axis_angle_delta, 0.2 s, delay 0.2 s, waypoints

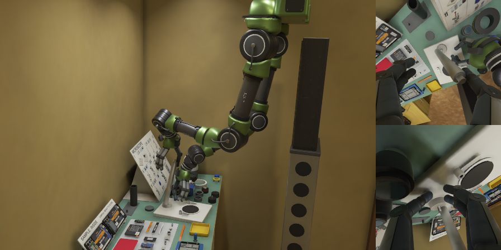R 451 41 822, 1 53 -85, -83 48 29, 20, tips 0 -19 145, 12 18 146, -12 18 146. L 481 97 1009, 7 8 -99, -46 -88 -11, 90, tips 0 54 145, 12 -53 147, -12 -53 147. Base. Camera -105 1579 1591, 31 -92 -23, -95 -32 3

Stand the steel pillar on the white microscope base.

right position: -0.5 -0.4 -1.1; rotation: -0.31 0.87 -0.39 1.7; gripper: 3.9; thumb: 0.0 -1.9 0.5; index: 0.0 -0.1 0.0; middle: 0.0 0.0 0.0
left position: 0.1 0.0 0.1; rotation: 0.00 0.00 1.00 8.4; gripper: 9.0; thumb: 0.0 -0.1 0.0; index: 0.0 0.0 0.0; middle: 0.0 0.0 0.0
base: 0.1 0.0 0.0
